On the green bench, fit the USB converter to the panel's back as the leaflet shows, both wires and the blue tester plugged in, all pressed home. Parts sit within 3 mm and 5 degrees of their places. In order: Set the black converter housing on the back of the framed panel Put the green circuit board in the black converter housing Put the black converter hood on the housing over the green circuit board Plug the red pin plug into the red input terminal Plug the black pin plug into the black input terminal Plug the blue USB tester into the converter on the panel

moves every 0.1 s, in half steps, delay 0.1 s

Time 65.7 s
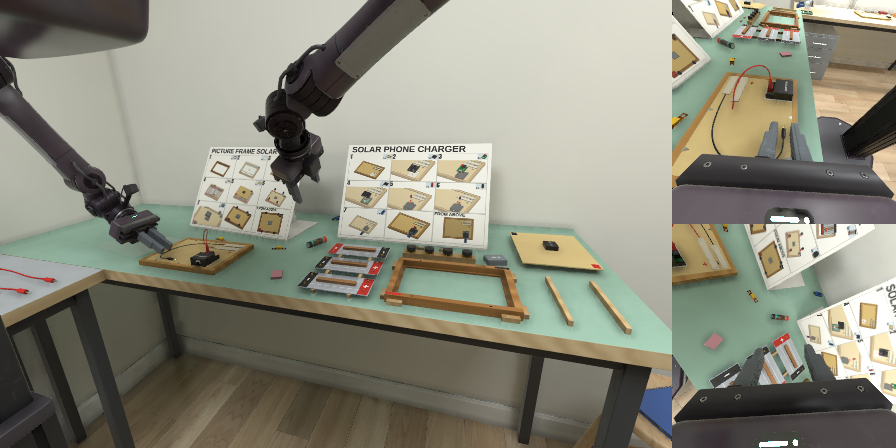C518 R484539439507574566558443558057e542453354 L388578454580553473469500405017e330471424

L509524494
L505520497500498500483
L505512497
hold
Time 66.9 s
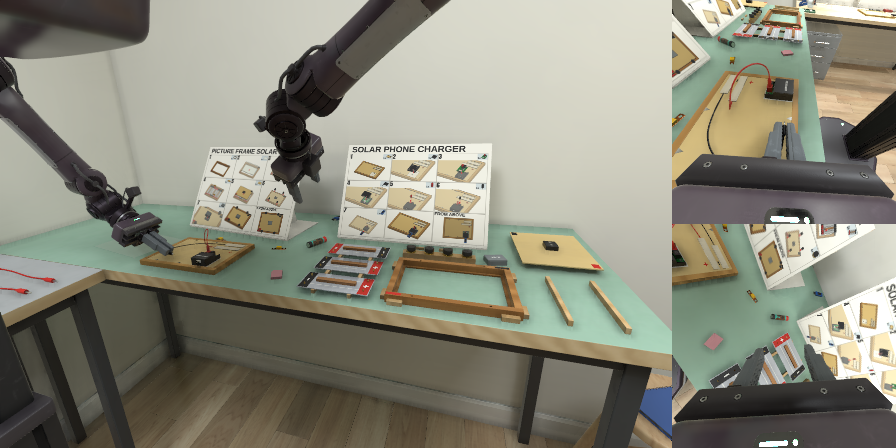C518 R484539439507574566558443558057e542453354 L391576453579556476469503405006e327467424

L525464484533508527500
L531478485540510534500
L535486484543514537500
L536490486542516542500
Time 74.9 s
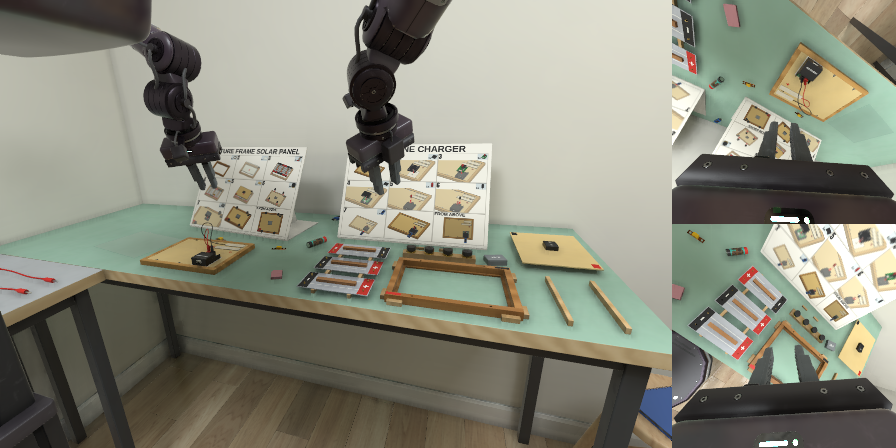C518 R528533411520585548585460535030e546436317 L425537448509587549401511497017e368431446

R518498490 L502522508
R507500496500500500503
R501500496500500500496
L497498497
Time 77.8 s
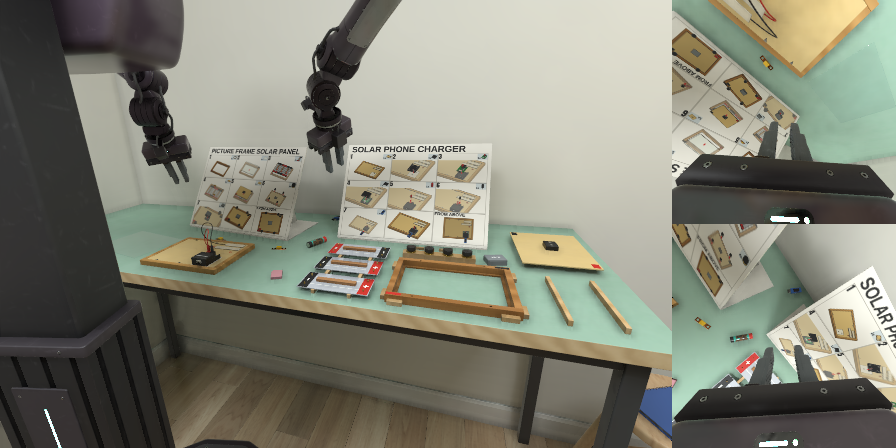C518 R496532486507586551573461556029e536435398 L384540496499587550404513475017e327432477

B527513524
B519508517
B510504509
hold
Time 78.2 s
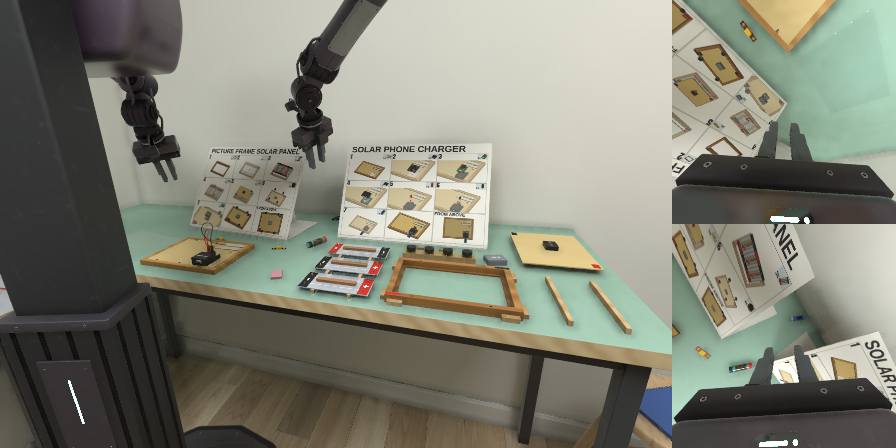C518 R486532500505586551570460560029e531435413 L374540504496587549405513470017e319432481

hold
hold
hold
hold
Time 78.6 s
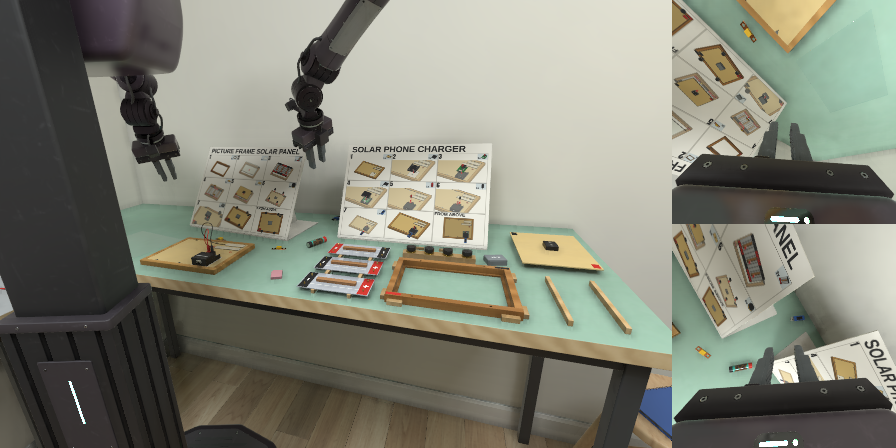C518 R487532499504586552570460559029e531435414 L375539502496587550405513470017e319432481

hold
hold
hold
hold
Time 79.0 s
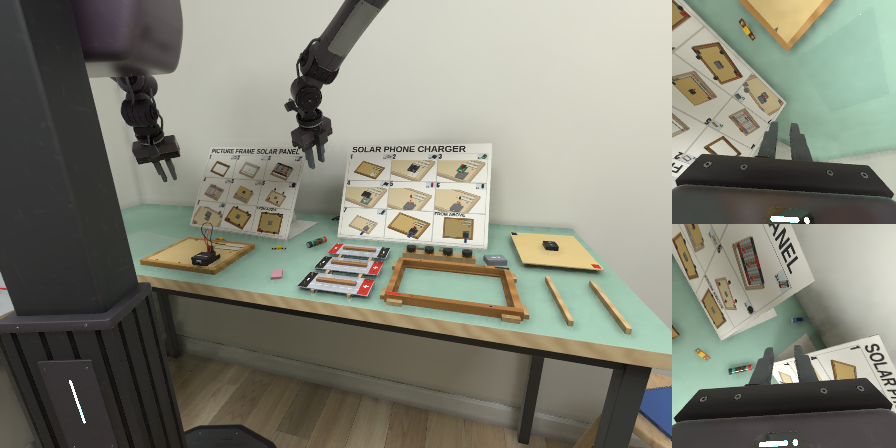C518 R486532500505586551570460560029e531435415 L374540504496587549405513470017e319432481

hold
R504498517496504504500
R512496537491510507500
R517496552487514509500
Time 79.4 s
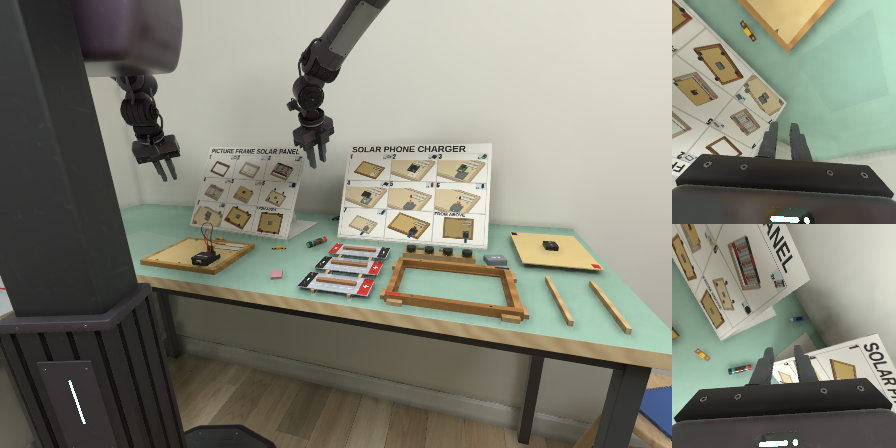C518 R488532503504587549573464558029e530436418 L375539503496587550405513470017e319432481

R520496560485518510500
R520494562483520510500
R520494558483520510500
R516498556485520510500
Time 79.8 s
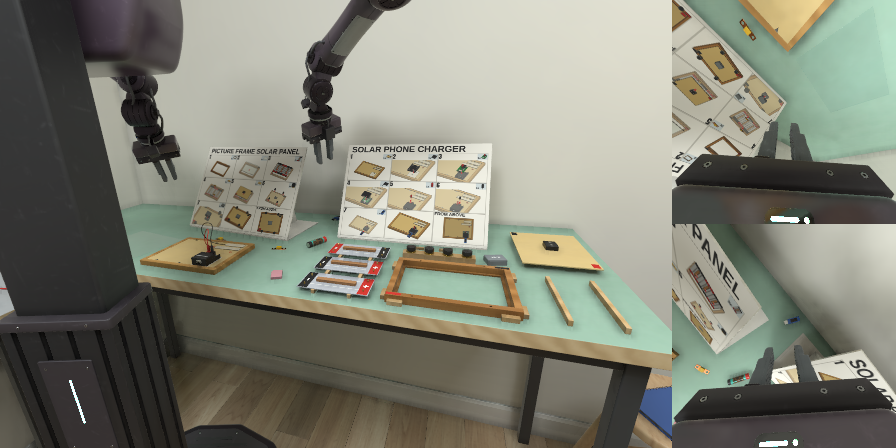C518 R493532517502593537583478550029e528439432 L375540504496587549405513470017e319432481

R514502556485522508500
R512504558485524507500
R510510555487526505500
R505518551488528503500e454512574
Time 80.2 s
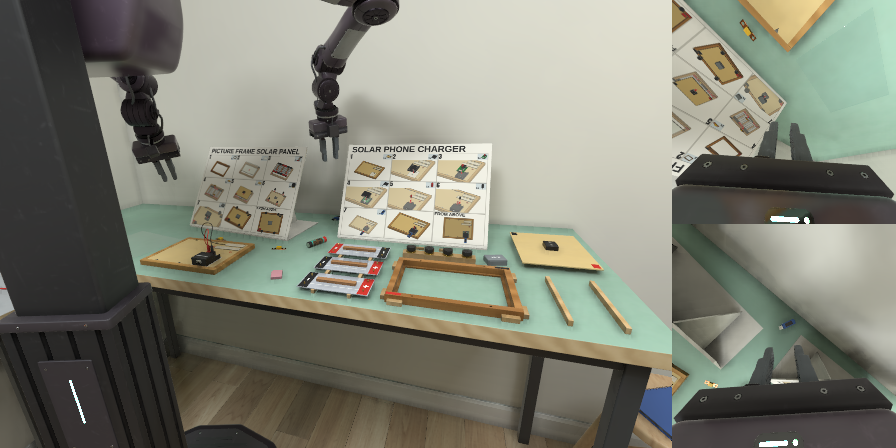C518 R497533531502597526593488536029e521442447 L375539503496587550405513470017e319432481

R499526544490530501500e448514575
R496534538494530497500
R495544526496530496500
R496550518500528496500
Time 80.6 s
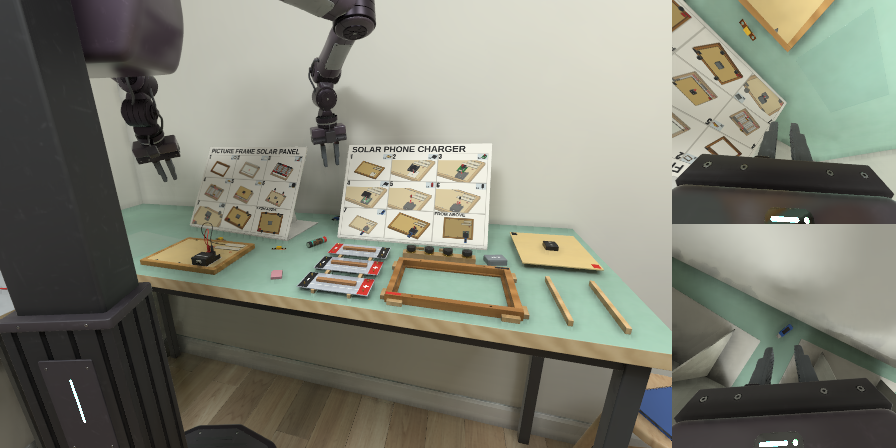C518 R496542540508598518598490514029e510447460 L375540503496587550405513470017e319432481

R497554510504524496500
R500556504506522499500
R502556500506522501500
R506556499508524501500
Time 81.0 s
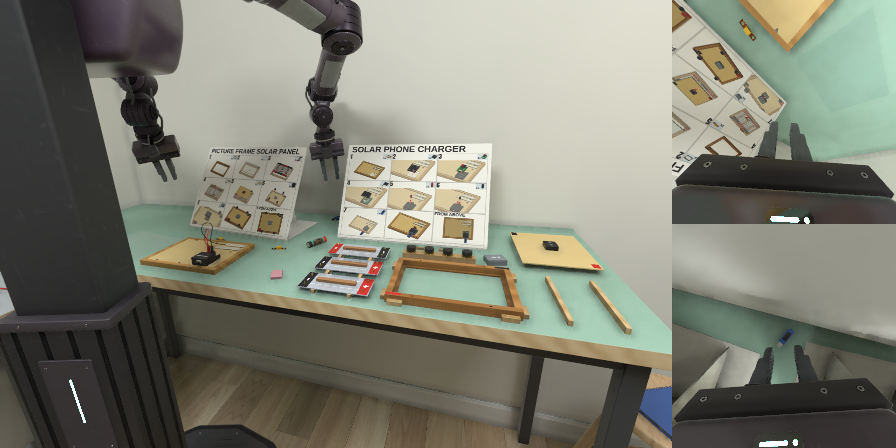C518 R496553541511597519599489498029e506452462 L375539503496587550405513470017e319432481

R508556497508524503500
R511554495507526507500
R511550495507530509500
R513544493505532509500
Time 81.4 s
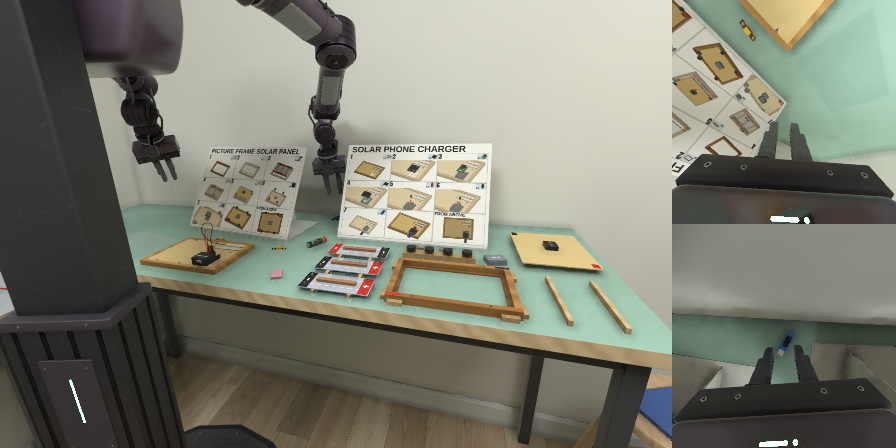C518 R499568541512597522596494474029e502461462 L375539503496587550405513470017e319432481

R509536493505534507500
R505532492503536506500
R503526494504536504500e466518515
R501520494502534502500
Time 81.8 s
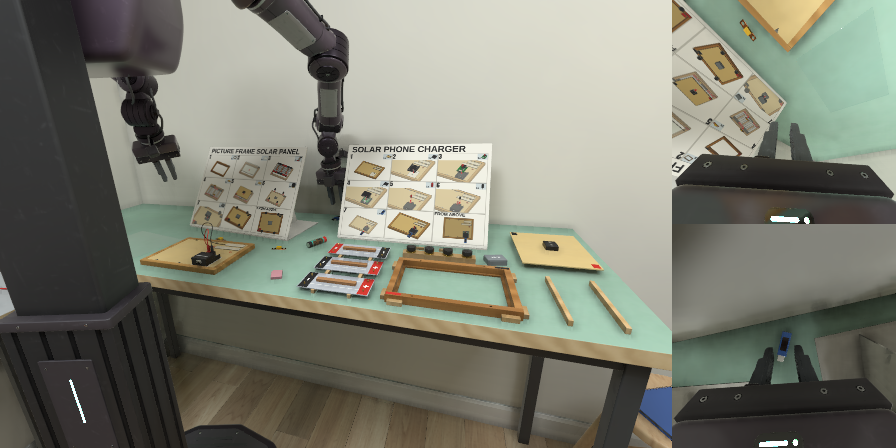C518 R501575540513597521588499452029e498466462 L375539503496587550405513470017e319432481

R496518496502532500500
R494522495502528498500
R496520498502522498500
R496512496
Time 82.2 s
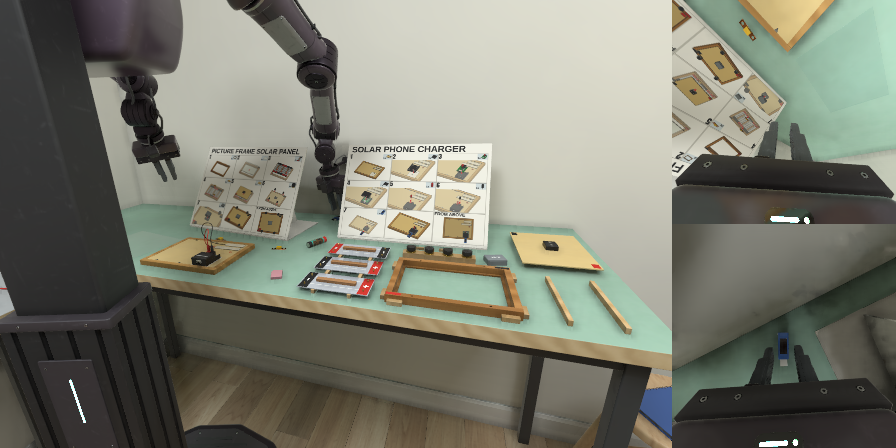C518 R501580540517597519574500433029e492469464 L375540503496587550405513470017e319432481

hold
R498496496500500500500
hold
hold
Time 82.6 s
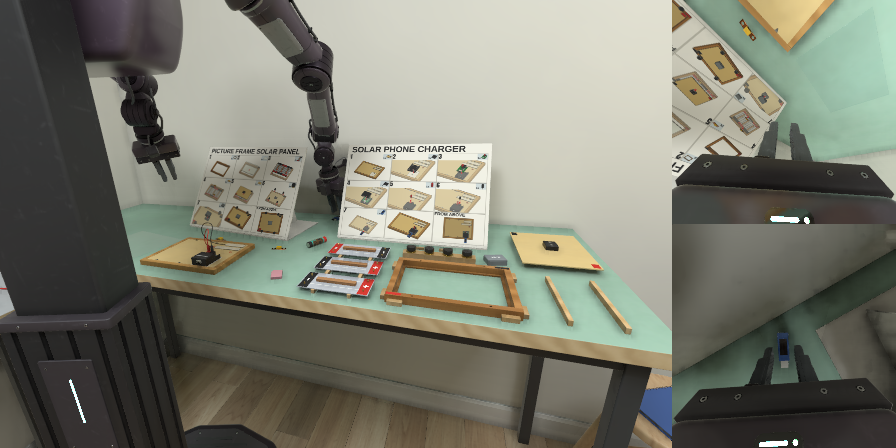C518 R501582541518597519572500431029e489471465 L375540503496587550405513470017e319432481

hold
hold
hold
R496494496
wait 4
R498496496
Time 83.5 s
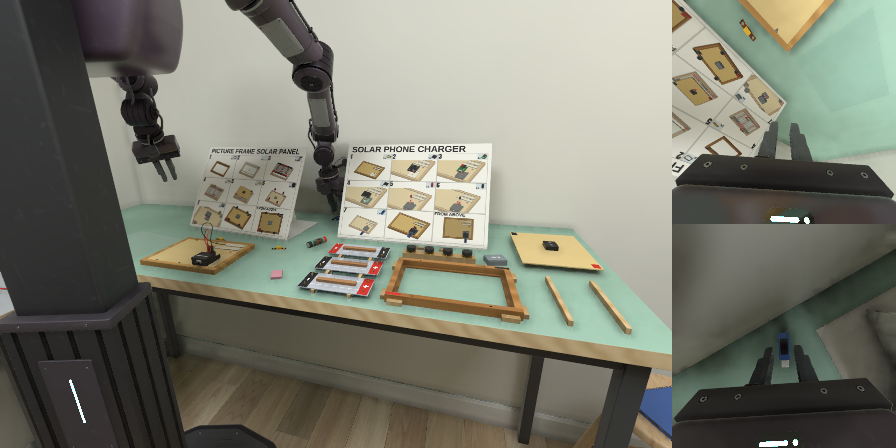C518 R501581541518597519572500431029e489471465 L375540503496587550405513470017e319432481

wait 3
Re490508501
Re492514495
Re493518491
Re491518491
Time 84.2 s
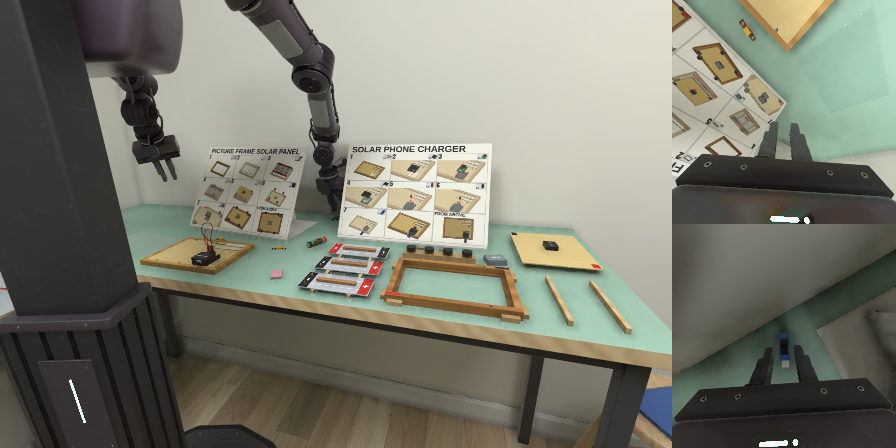C518 R501581541518597518572500431029e489472464 L375540503496587550405513470017e319432481

Re491518491
Re491518491
Re491518491
Re491518491
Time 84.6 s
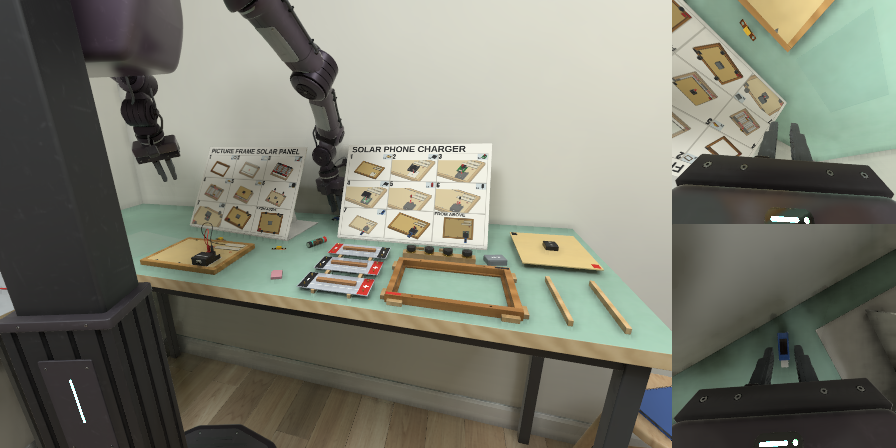C518 R501581540518597518572500431029e490476461 L375539503496587550405513470017e319432481

Re491518491
Re489518489
Re487518489
Re487518491
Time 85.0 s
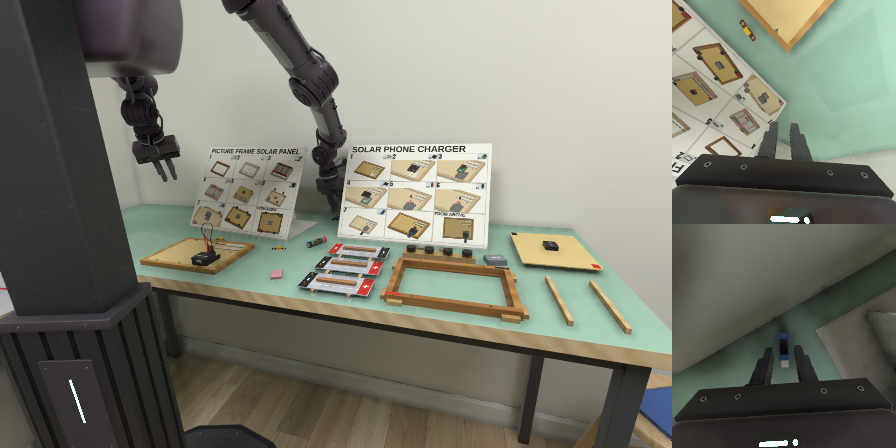C518 R501581540518597518572500431029e489481456 L375539503496587550405513470017e319432481

Re485520490
Re483520488
Re481518490
R500504500502502498500
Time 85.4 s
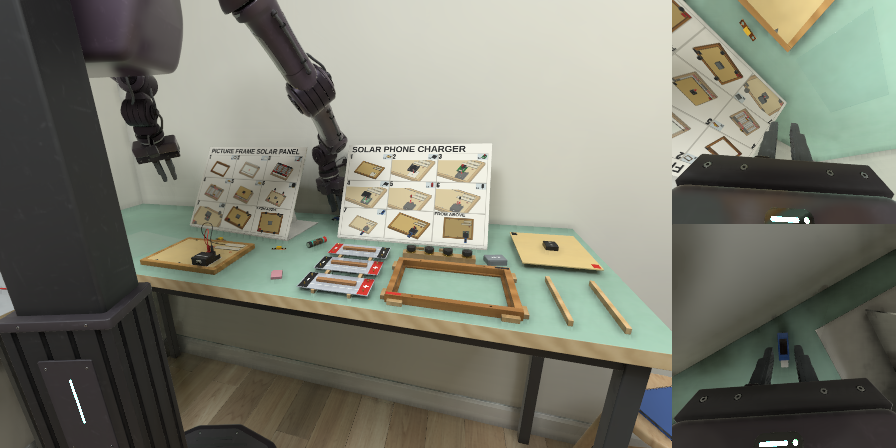C518 R501581540517597518572500431029e486486452 L375539503496587550405513470017e319432481

R506518505502504498500
R505524507502504500500
R502524502500502500471
R498514498
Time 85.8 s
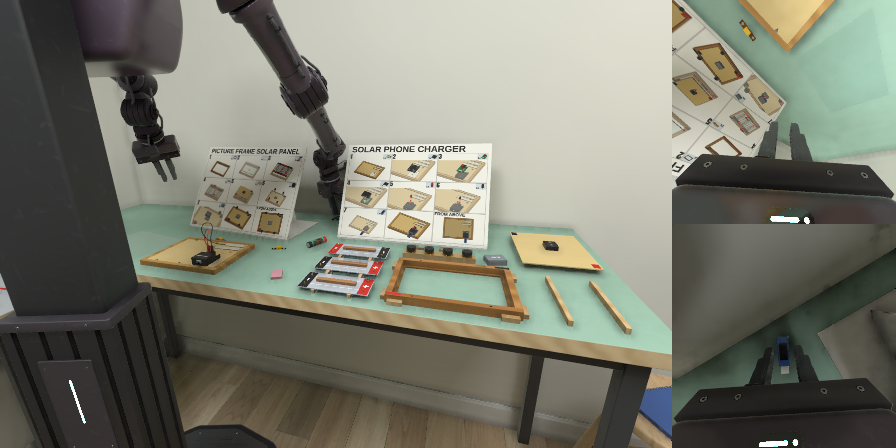C518 R502585542518597519571501429029e483485456 L375539503496587550405513470017e319432481

R498502496
hold
hold
hold
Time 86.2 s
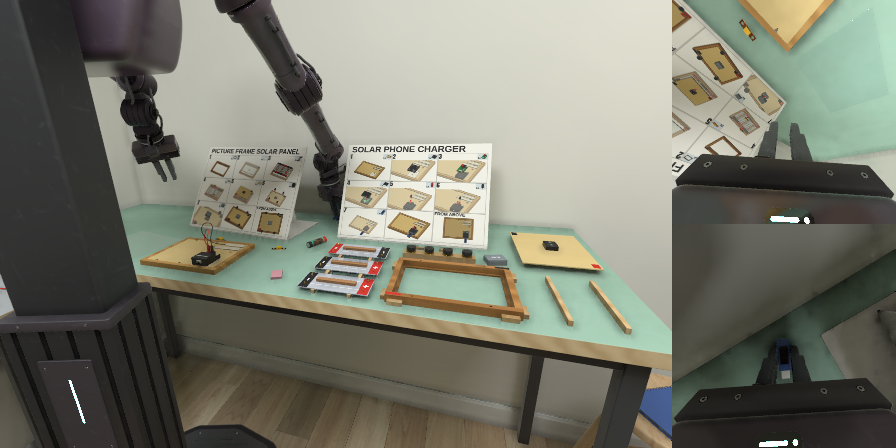C518 R502587542519597518571500429017e481483459 L374539503496587550405513470017e319432481

L498500500500500500503
R500486496 L510506497498498498500
R498468496 L527516491497496492492
R497452494498490500500 L554530482492492481500
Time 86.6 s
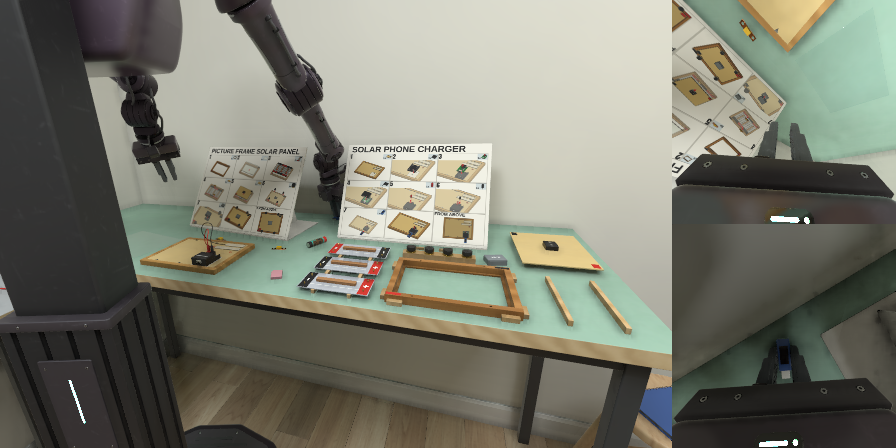C518 R502587542518597518571500429017e482484458 L375540503496587549406513469017e319432482

R497444490492474499500 L583542473481486468480
R495448489490462499500 L598550468470480459500
R491456491488456499500 L602554466460476456500
R489462491488454499500 L600554466452474457500
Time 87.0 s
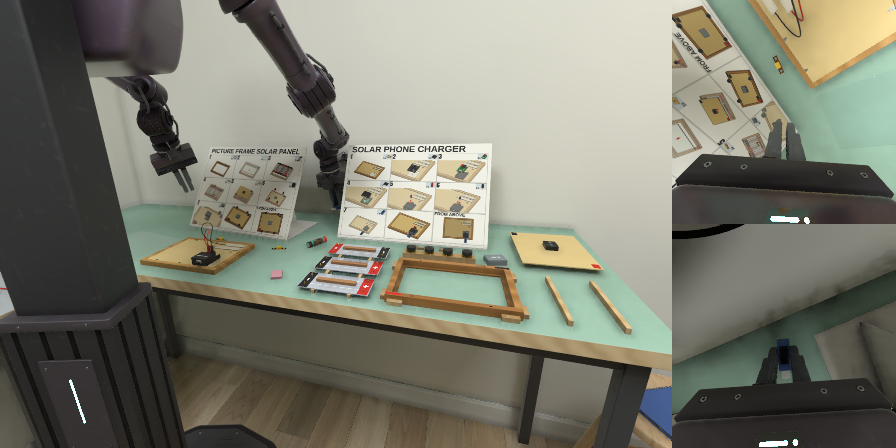C518 R501575541515597517584496446017e490484452 L395551497514593533416529454000e323445481

R491464491488454499500 L594552466446474462500
R491466489490454499500 L586556465441476470500
R493466489490452501500 L580560466438480475500
R493468487490452501500 L570564469442484482500
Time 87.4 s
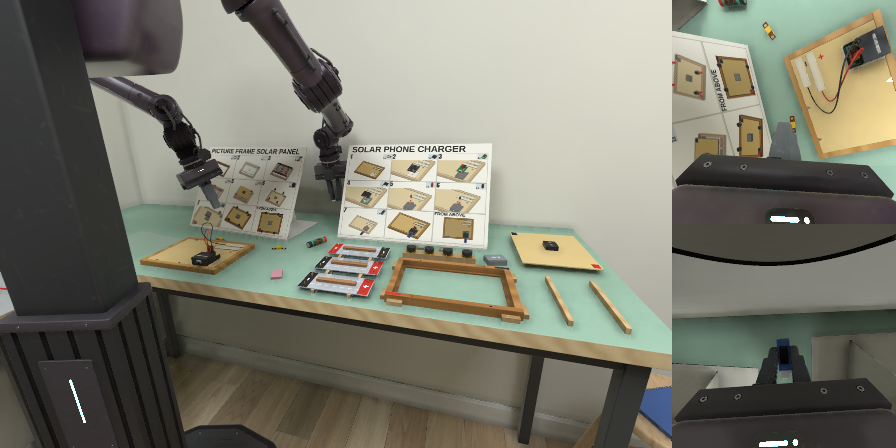C518 R500568539511598514598492480017e493481453 L416564490535594498435522427000e331460479

R491468489492452501500 L555570474449486489500
R491468487492454501500 L534562481465490492500
R492468485492454503500 L515546490482496496500
R490468485494452503500 L503528494
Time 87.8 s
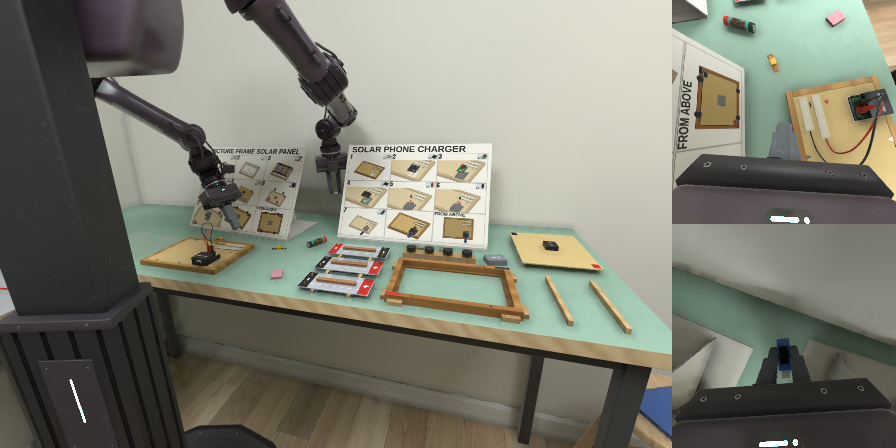C518 R499562537506599511599493513017e495479454 L426577486543586472443502418000e344470475

R490468483494452503500
R490468483496454504500 L496500498
R494468483497454506500
R494468479495452506500
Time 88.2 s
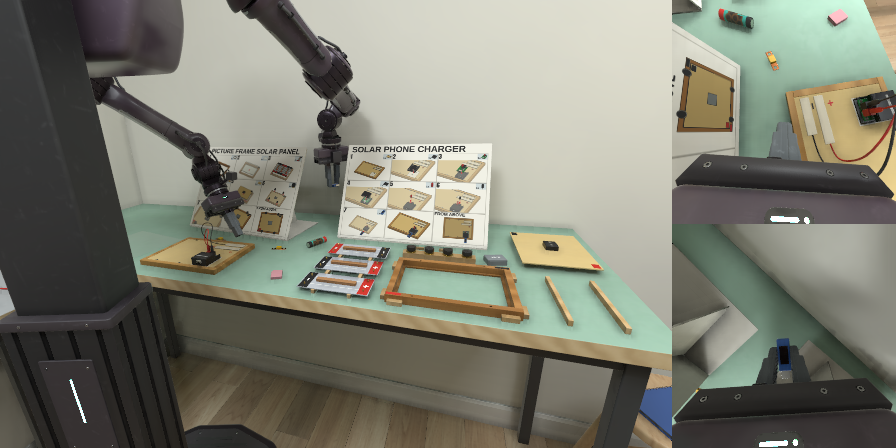C518 R497555535500600508588496548017e498475455 L427581486543585470443500418000e348472474

R492468477497452506500
R491468475499454506500
R489466475499454506500e530464501
R487466470499454506500e542446498
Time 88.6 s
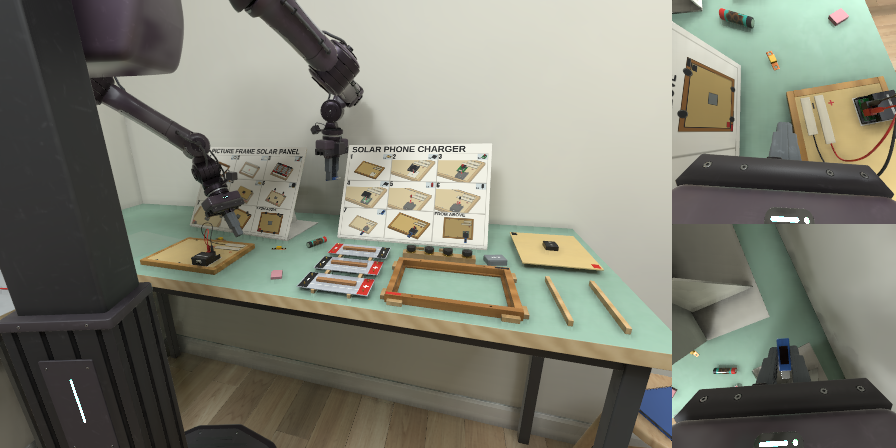C518 R496549530493600505564501577017e502473453 L427581486543585470443500418000e348472474

R488468463499452508500e539452492
R484472456501452508500e534464485
R479474452503452508500e532470479
R473476447503454506500e531472475
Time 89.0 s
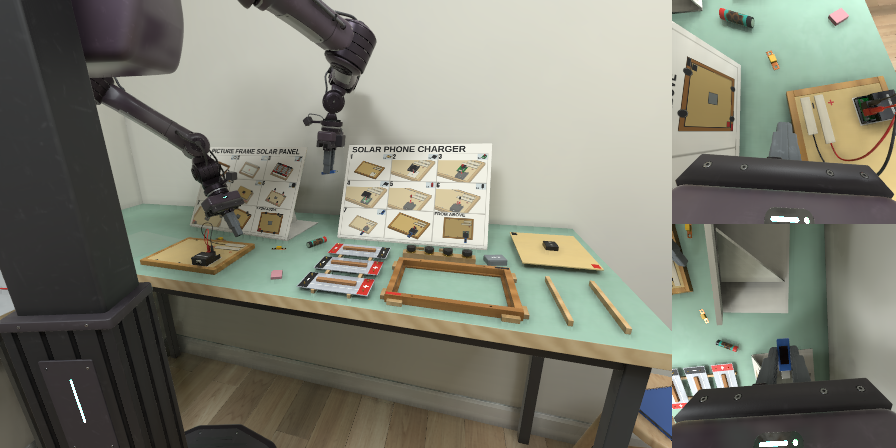C518 R493542522486599501527503596017e514461448 L427581486543585470443500418000e348472474

R470480443503454506500e529472477
R466486442503458506500e527470477
R464490442503462506500e524468478
R460496442504466504500e518478478
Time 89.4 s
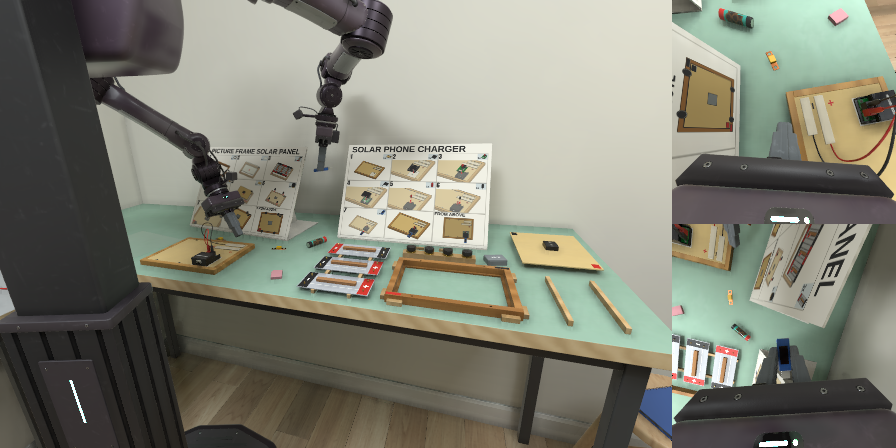C518 R486538509482598499494500600017e521454441 L427581486543585470443500418000e348472474

R458500439504468504500e514486479
R455504435502468502500e510496479
R449508430502468502500e508500481
R440516423502466502500
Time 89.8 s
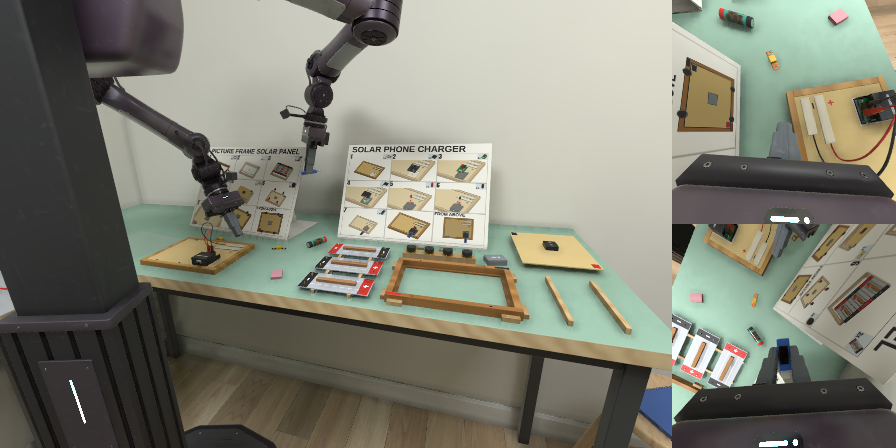C518 R478539498480598496472498596017e523452437 L427581486543585470443500418000e348472474

R432522419502464502500
R424530416500464502500
R419536413498464500500
R416540415498466500500
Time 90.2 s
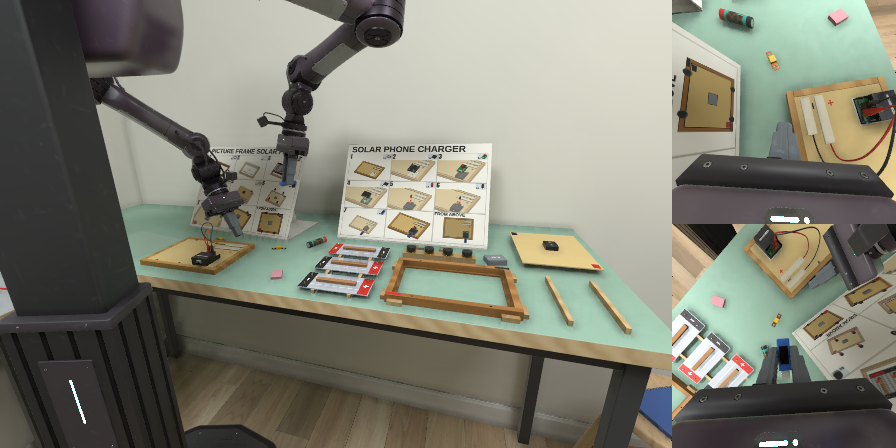C518 R464544480480598492447497585017e524454434 L427581486543585470443500418000e348472474

R416544417498470502500
R416546419498470500500
R416548419498470500500
R416550421498472500500
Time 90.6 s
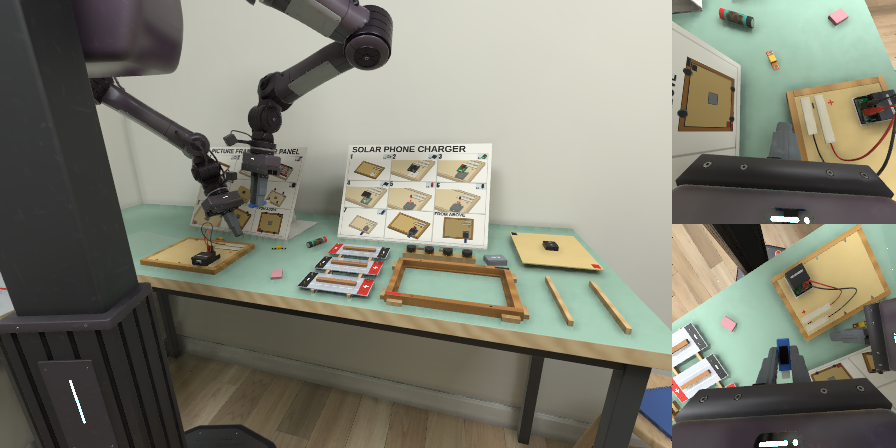C518 R445554462483598485427498569017e518464438 L427581486543585470443500418000e348472474

R416552421498474500500
R416552423498474500500
R417552425498474500500
R419554427498476500500
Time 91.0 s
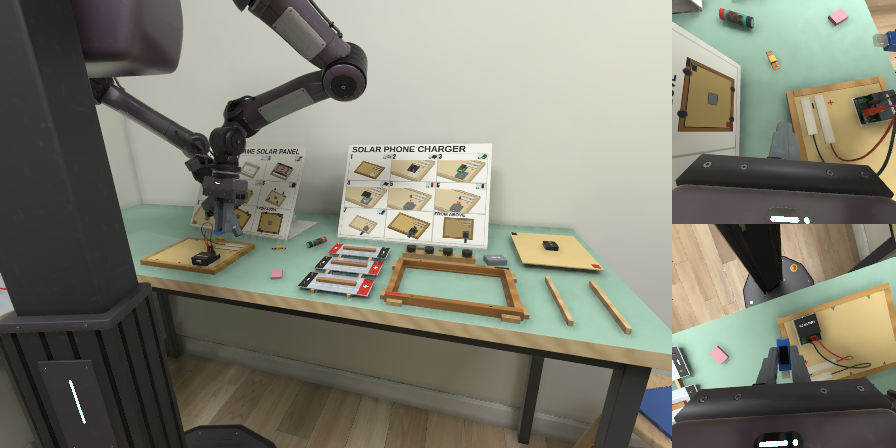C518 R426566445487597480414499552017e505479442 L427581486543585470443500418000e348472474

R423556432498478500500
R439550447498482500500
R459538468500488500500
R479524486500494502500
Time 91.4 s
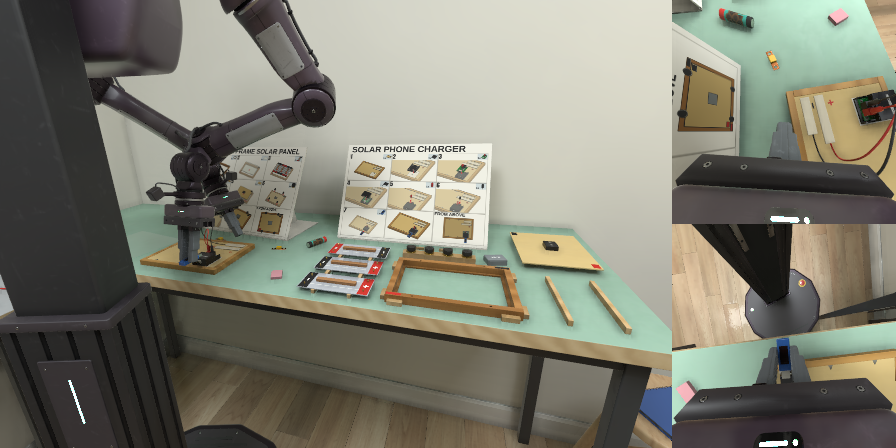C518 R409579430492597476406501535017e486492443 L427581486543585470443500418000e348472474

R493510493
hold
hold
R500498500
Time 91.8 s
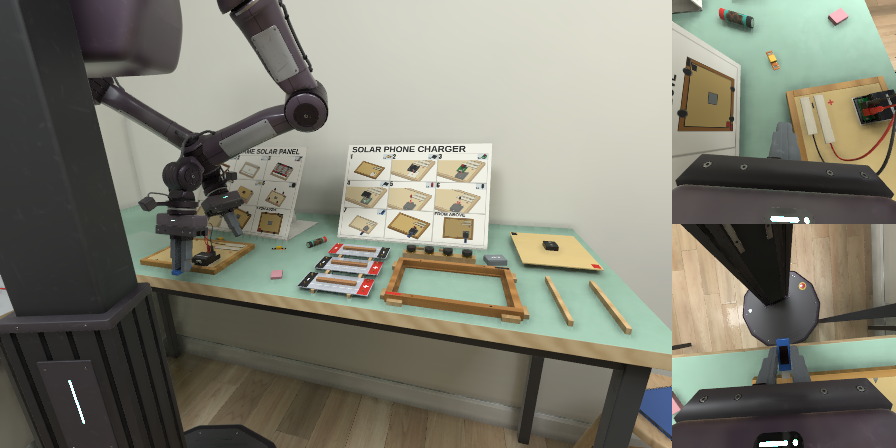C518 R408582429491597476406500534017e486493443 L427581486543585470443500418000e348472474

hold
hold
R500502500
hold
R500500500
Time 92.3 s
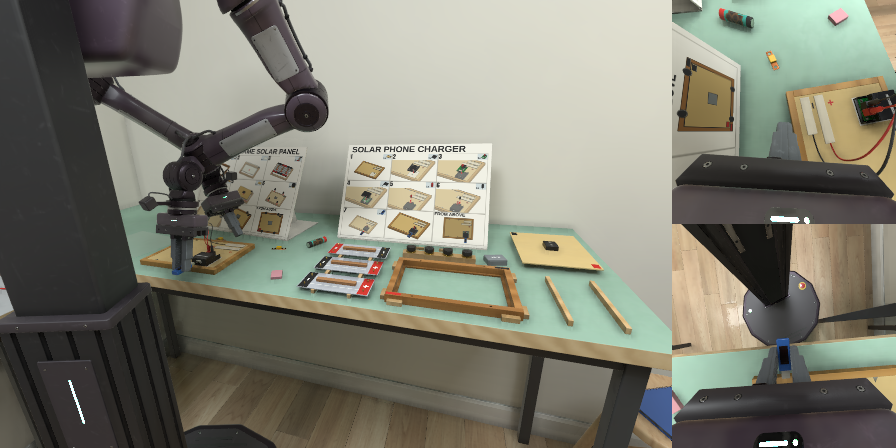C518 R408582429491597476406500534017e486492443 L427581486543585470443500418000e348472474

hold
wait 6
R498500496
hold
hold
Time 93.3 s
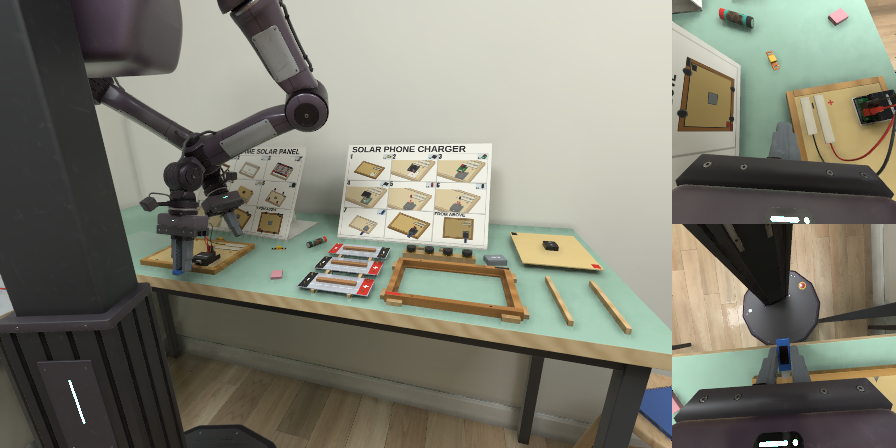C518 R408582429491597476406500534017e486492443 L427581486543585470443500418000e348472474

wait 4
R503500506500498498500 L500508498
R507502515 L500516498498500500500
R507502515 L500518498
R505502511 L500516498500500498500
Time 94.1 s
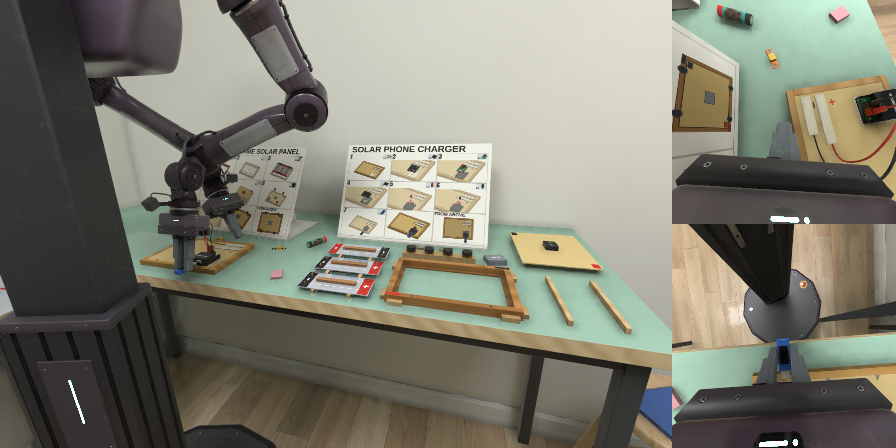C518 R409582431492597476406500533017e486492444 L427583486543585470443500418000e350473473

R501500506 L499512494
L497506494
L496502496
hold
